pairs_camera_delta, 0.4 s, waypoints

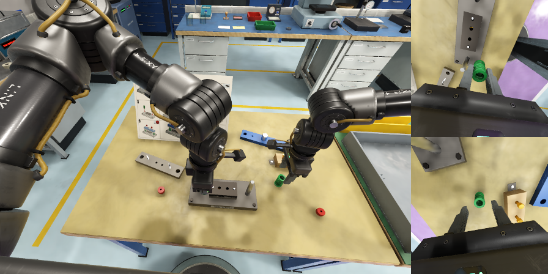R 282 128 611, 0 65 76, 7 -75 65, 53. L -3 140 504, 0 66 75, -8 75 -66, 28. Base. Camera 629, 0 -66 -75

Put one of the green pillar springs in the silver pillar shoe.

R: position x=+0 y=+0 z=+0 rotation rx=-0.1 ry=+0.0 rz=+0.0 | L: position x=-22 y=-41 z=+18 rotation rx=+0.1 ry=-0.1 rz=+0.1 grip=-27 | base forward=+0 left=+0 turn_left=+0.0
